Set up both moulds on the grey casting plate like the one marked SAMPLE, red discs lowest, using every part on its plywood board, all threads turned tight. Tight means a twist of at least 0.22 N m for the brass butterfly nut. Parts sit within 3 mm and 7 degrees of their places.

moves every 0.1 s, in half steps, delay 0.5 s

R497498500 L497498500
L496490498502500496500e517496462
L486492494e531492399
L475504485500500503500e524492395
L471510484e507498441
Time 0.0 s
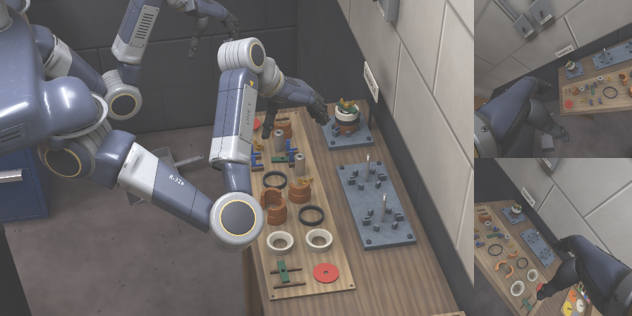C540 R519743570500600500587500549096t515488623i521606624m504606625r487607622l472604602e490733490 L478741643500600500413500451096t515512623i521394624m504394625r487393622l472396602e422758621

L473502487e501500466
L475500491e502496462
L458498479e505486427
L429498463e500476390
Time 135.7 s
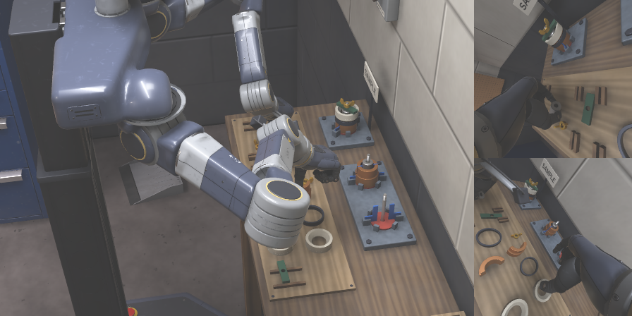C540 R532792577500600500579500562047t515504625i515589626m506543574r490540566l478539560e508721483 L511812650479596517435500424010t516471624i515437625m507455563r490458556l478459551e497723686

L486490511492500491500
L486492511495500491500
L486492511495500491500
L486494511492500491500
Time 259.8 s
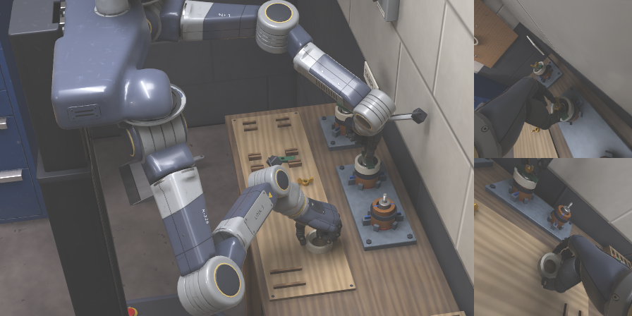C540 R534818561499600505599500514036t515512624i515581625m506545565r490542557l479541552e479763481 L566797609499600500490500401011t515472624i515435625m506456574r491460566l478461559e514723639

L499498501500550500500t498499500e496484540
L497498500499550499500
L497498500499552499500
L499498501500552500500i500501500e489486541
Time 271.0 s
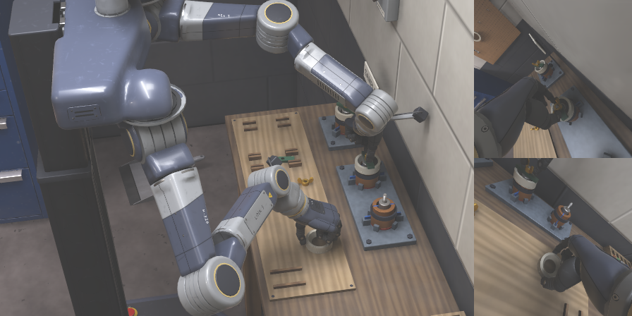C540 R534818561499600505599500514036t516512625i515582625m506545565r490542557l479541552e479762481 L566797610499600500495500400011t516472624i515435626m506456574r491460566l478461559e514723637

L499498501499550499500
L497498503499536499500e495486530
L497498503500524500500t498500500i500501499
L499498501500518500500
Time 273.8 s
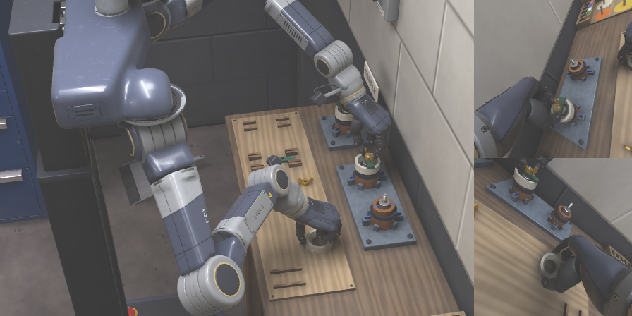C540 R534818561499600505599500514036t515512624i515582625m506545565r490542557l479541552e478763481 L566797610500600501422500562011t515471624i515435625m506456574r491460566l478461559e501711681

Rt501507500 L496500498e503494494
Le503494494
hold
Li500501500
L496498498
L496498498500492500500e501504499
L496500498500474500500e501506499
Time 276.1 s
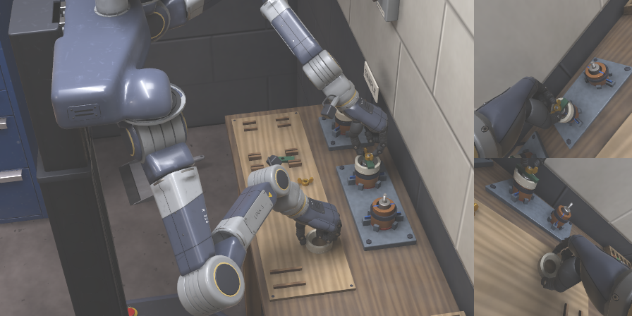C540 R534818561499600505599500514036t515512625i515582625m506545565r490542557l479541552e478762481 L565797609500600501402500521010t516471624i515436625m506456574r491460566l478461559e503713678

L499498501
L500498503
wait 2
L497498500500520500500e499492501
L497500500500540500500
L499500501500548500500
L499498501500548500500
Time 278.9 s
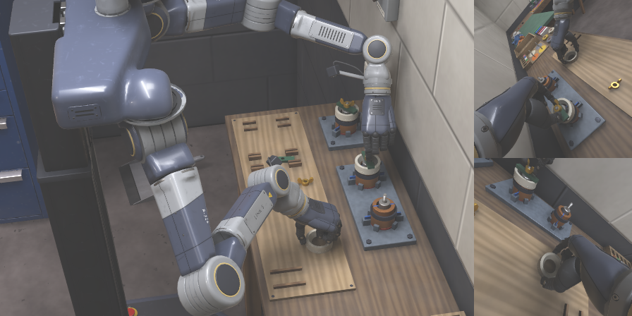C540 R534818561500600505599500514036t517512624i515582625m506545565r490542557l479541552e478763481 L566797610500600500508500600011t515472625i515435626m506456574r491460566l478461559e505733671

L499478499500478500500t501501500i499500500e495476515
L499486499500462500500i499499500
L499492501500452500500
L499496501500446500500
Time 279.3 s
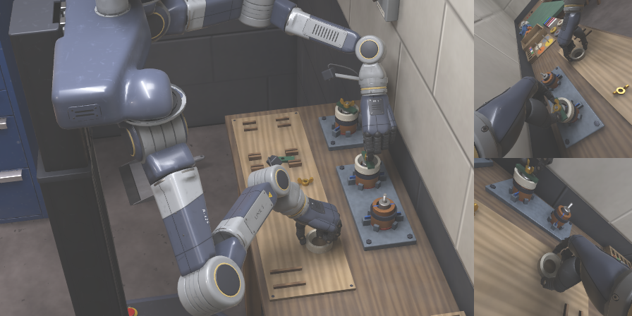C540 R534818561499600505599500514036t516512625i515582625m506545565r490542557l479541552e478763481 L565796610500600500486500599009t514470625i516436625m506456574r491460566l478461559e501732678

L497496500499444499500e498448510
L496498498499444499500
L497498500500446500500
L496498498499448501500
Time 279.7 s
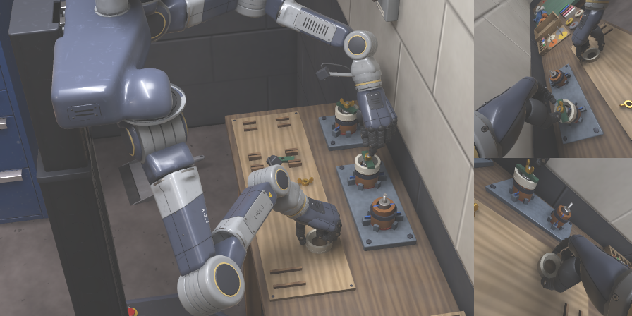C540 R534818561499600505599500514036t516512625i515582625m506545565r490542557l479541552e478762481 L566793610500600500465500594010t515471625i515436625m506456574r491460566l478461559e499726683

L497498497499446501500e512460475
L497500497499444501500
L497498500500442500500
L499496501500442500500
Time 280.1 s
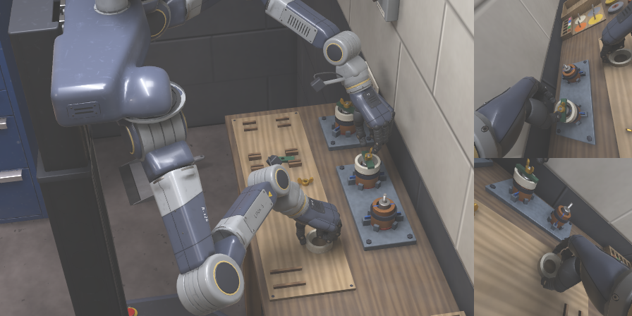C540 R534818561500600505599500514036t516512625i515582625m506545565r490542557l479541552e478762481 L566793610501600501430500572010t515471625i515435625m506456574r491460566l478461559e500713683

L500498500500442500500
L499498499500442500500
L497498500500444500500e522510460
L497500500500444500500
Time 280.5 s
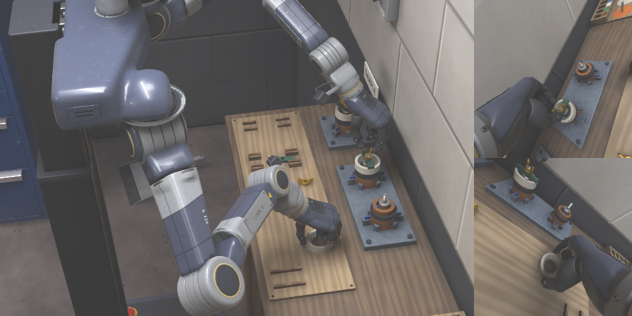C540 R534818561499600505599500514036t516512625i515582625m506545565r490542557l479541552e479763481 L565793610500600501408500539010t515471625i515435625m506456574r491460566l478461559e502707678

L499500501500444500500e521506452
L497500500500444500500
L497498500500444500500
L497500500500444500500
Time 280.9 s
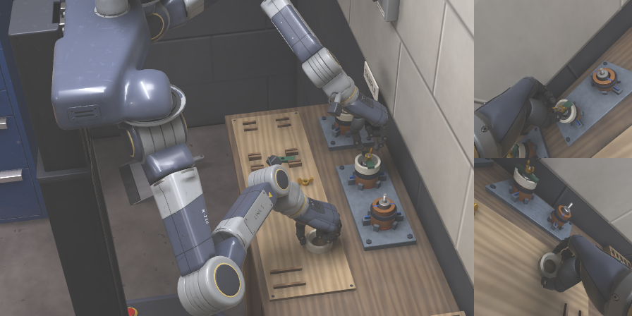C540 R534818561499600505599500514036t516512625i515582625m506545565r490542557l479541552e479763481 L566792610500600501400500496010t515471625i515435625m506456574r491460566l478461559e506709672

L499500501501444501500e516516447
L499498501501444501500
L497498500500444500500
L497500500500444500500e507520452
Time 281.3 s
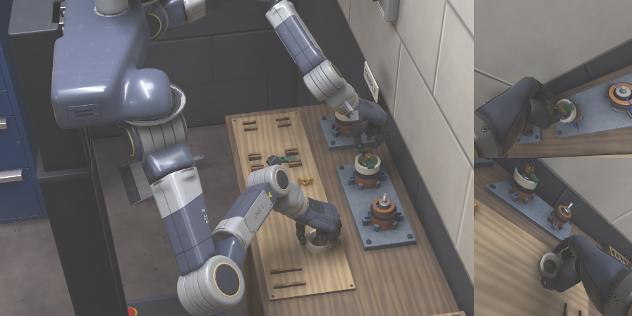C540 R534818561499600505599500514036t516512625i515582625m506545565r490542557l479541552e479763481 L566792610500600500410500455010t515471625i515435625m506456574r491460566l478461559e510711662

L496500501500444500500e506510448
L499500501500444500500
L499498501500444500500e503516448
L497498503501446501500
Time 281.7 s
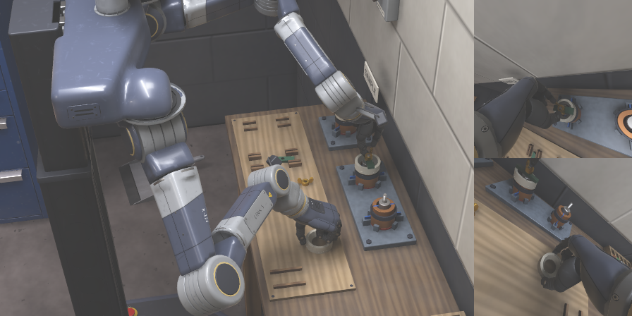C540 R534818561499600505599500514036t516512625i515582625m506545565r490542557l479541552e478762481 L566792610499600501437500422010t515471625i515435625m506456574r491460566l478461559e513715652

L497498503501452501500
L497500503500458500500
L499506501500474500500
L499512501
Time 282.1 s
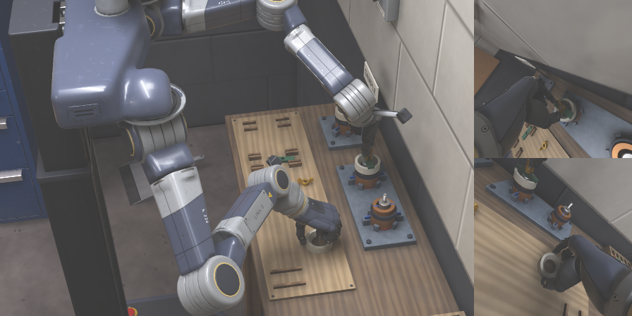C540 R534818561499600505599500514036t516512625i515582625m506545565r490542557l479541552e478763481 L566792609500600500475500403010t515471625i515435625m506456574r491460566l478461559e514718641

L497516503
L496518501
L497514503
L499508501
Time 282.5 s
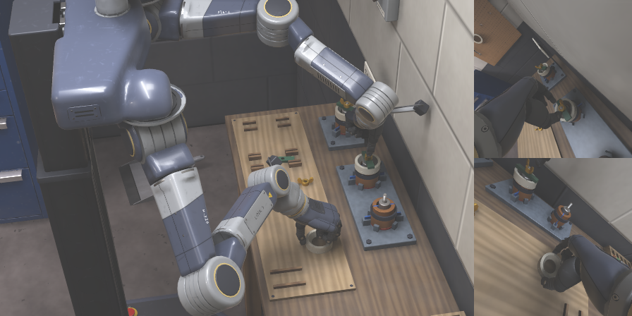C540 R534818561499600505599500514036t516512625i515582625m506545565r490542557l479541552e479763481 L566792610499600500510500400010t515471625i515435625m506456574r491460566l478461559e513722632

hold
hold
hold
L497498503499522499500e504486521
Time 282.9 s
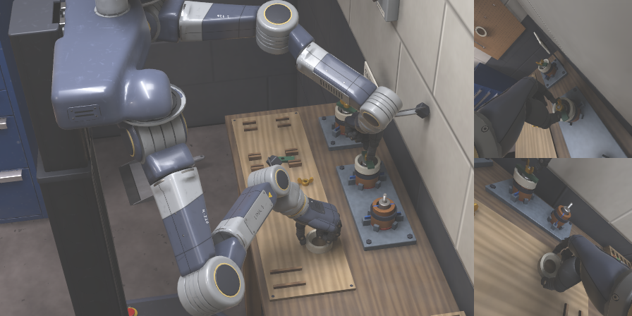C540 R534818561499600505599500514036t516512625i515582625m506545565r490542557l479541552e479763481 L566796610499600500511500401010t515471625i515435625m506456574r491460566l478461559e513724632

L497498503499544499500
L497498503500550500500
L496498501500550500500
L496498501500552500500e500476541
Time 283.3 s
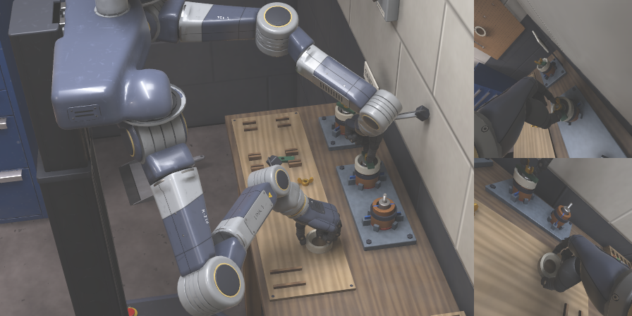C540 R534818561499600505599500514036t516512625i515582625m506545565r490542557l479541552e479763481 L566797610499600500511501401010t515471625i515435625m506456574r491460566l478461559e513725631

L499498501500552500500t497499499
L499498501500552500500
L499498501499550499500
L499498501499538499500t496499500
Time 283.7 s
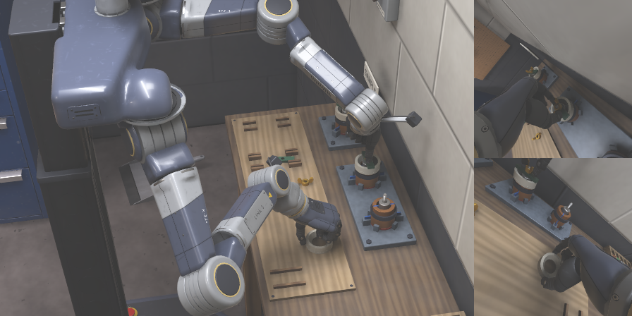C540 R534818561499600505599500514036t516512625i515582625m506545565r490542557l479541552e478762481 L566797610499600501476500403011t517472625i515435625m506456574r491460566l478461559e514720641

L497498500500524500500i500502500e497488517
L497498500500518500500
L499498501499518499500t496498500
L499498501499518499500t495499499i501503499
